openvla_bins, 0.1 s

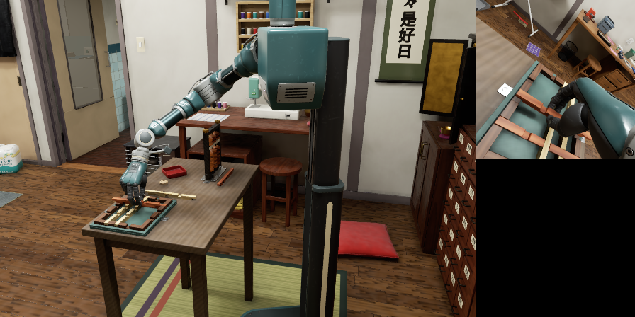R -353 151 1393, 2 94 35, -28 34 -90, 8, tips 15 34 124, 24 57 125, 7 58 125, -10 42 56, -22 41 51. Base. Camera 1440, -2 -94 -35

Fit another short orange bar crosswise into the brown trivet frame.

128 128 128 128 128 128 0 128 128 128 128 128 128 128 128 128 128 128 128 128 128 128 128 128 128
